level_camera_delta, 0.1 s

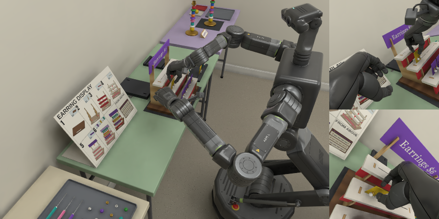R 46 789 1146, -11 98 15, -85 -17 49, 7, tips 15 30 124, 16 62 126, 7 42 67, -10 41 59, -22 41 53. L 15 753 931, -5 82 57, 54 50 -68, 30, tips 15 -25 125, 21 -70 126, 4 -69 125, -13 -70 121, -28 -72 109. Base. Camera 977, 0 66 75, 100 0 0

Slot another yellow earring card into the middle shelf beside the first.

R500496500500500500501t500500500i500501500m500501504r500500504l501499504 L500500500500500500501t500500500i500500499m500500500r500500500l500500500 B500500500
